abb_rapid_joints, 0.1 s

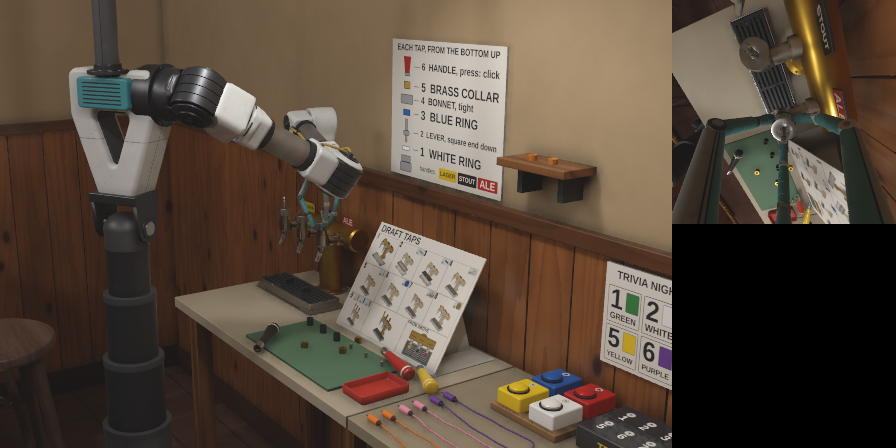R joints 51 34 -53 96 59 -104 128, 598 -207 239, 0 0 -100, 16 -99 0, 32, tips 0 -22 200, 19 11 199, -20 11 199. Torso joints 528. Base. Camera -1596 -1310 882, 87 42 -25, 43 -90 0
MoveAbsJ [50.6,34.3,-52.5,96.4,58.9,-103.9,128.5], vmax, fine, tool0;
g_MoveTo 31.6;
Set_thumb [0.0,-22.0,199.5];
Set_index [18.9,10.5,198.6];
Set_middle [-20.2,10.9,198.9];
Set_torso [528.1];
Set_base [0.0,0.0,0.0];

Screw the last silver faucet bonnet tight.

MoveAbsJ [48.3,32.3,-48.5,95.9,56.1,-106.7,154.2], vmax, fine, tool0;
g_MoveTo 17.0;
Set_thumb [0.0,-14.0,197.5];
Set_index [10.9,5.5,196.6];
Set_middle [-13.2,4.9,196.9];
Set_base [0.0,0.1,0.0];
